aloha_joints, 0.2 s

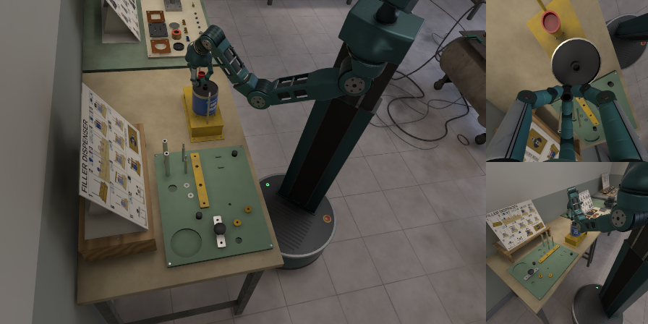R joints 76 49 89 -19 -102 -160, 177 -533 1022, 0 1 -100, 29 96 1, 15, tips 0 -16 152, 14 8 152, -14 8 152. Torso joints 642. Base. Camera 1084 73 1974, -56 -22 -80, -51 85 13
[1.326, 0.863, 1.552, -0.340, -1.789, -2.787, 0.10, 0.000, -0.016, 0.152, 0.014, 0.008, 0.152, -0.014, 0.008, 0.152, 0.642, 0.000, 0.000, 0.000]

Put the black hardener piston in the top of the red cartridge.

[1.434, 0.881, 1.479, -0.284, -1.710, -2.831, 0.00, 0.000, -0.005, 0.146, 0.001, 0.001, 0.145, -0.002, 0.001, 0.145, 0.642, 0.000, 0.000, 0.000]
